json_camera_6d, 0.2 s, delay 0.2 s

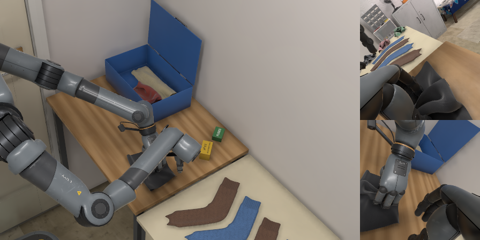R 1 155 1717, -6 71 70, 5 -70 72, 34, tips 17 21 124, 26 72 125, 6 72 124, -15 72 121. L -109 176 1839, -7 72 69, -54 -61 59, 27, tips 16 -19 124, 25 -62 125, 6 -62 125, -13 -57 121. Base. Camera 2242, 7 -71 -70
{"right": {"position": [0.001, 0.155, 1.717], "rotation": [-0.997, -0.081, -0.006, 0.052, -0.696, 0.716], "gripper": 0.034, "thumb": [0.017, 0.021, 0.124], "index": [0.026, 0.072, 0.125], "middle": [0.006, 0.072, 0.124], "ring": [-0.015, 0.072, 0.121]}, "left": {"position": [-0.109, 0.176, 1.839], "rotation": [-0.841, 0.329, -0.430, -0.537, -0.607, 0.586], "gripper": 0.027, "thumb": [0.016, -0.019, 0.124], "index": [0.025, -0.062, 0.125], "middle": [0.006, -0.062, 0.125], "ring": [-0.013, -0.057, 0.121]}, "base": [0.000, 0.000, 0.000]}

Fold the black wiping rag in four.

{"right": {"position": [0.002, 0.155, 1.718], "rotation": [-0.997, -0.082, -0.007, 0.052, -0.696, 0.716], "gripper": 0.034, "thumb": [0.017, 0.021, 0.124], "index": [0.026, 0.072, 0.125], "middle": [0.006, 0.072, 0.124], "ring": [-0.015, 0.072, 0.121]}, "left": {"position": [-0.107, 0.183, 1.838], "rotation": [-0.840, 0.327, -0.433, -0.538, -0.603, 0.589], "gripper": 0.003, "thumb": [0.017, -0.024, 0.124], "index": [0.024, -0.052, 0.125], "middle": [0.006, -0.054, 0.124], "ring": [-0.013, -0.049, 0.121]}, "base": [0.000, 0.000, 0.000]}
